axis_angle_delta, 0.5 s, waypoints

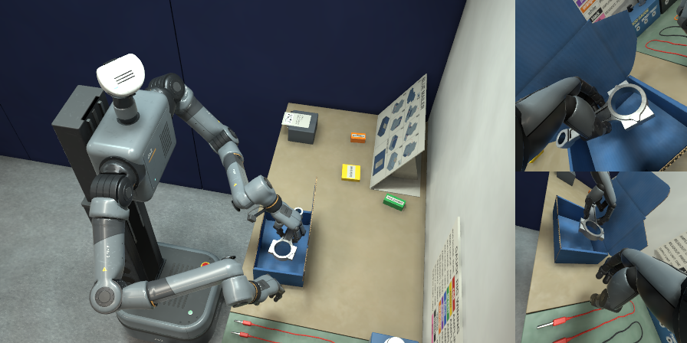R 530 -299 933, 0 0 -100, 59 80 0, 32, tips 17 23 123, 26 71 125, 6 71 125, -15 71 121. L 564 -61 928, 1 -1 -100, -99 13 -2, 27, tips 17 -24 123, 25 -67 124, 6 -67 125, -13 -42 56. Base. Camera 709 -998 2406, -16 62 -77, 97 23 -2

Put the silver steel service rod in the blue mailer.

right position: 0.0 0.0 0.0; gripper: 3.2; thumb: 0.0 0.0 0.0; index: 0.0 0.1 0.0; middle: 0.0 0.1 0.0; ring: 0.0 0.0 0.0
left position: -0.3 -0.1 -4.6; gripper: 1.2; thumb: 0.3 -2.8 -0.9; index: -0.1 1.3 -0.4; middle: 0.0 1.4 -0.5; ring: 0.0 0.0 0.0
base: 0.0 0.0 0.0
